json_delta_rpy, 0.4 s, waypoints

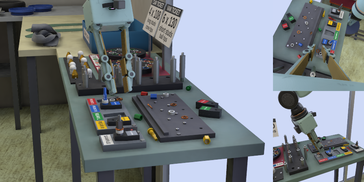R 765 -439 860, -41 -7 -91, -17 98 0, 31. Camera -410 -229 1208, 93 -20 -29, -21 -98 0

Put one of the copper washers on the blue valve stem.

{"arm": {"position": {"x": -0.6, "y": -0.6, "z": -20.6}}}
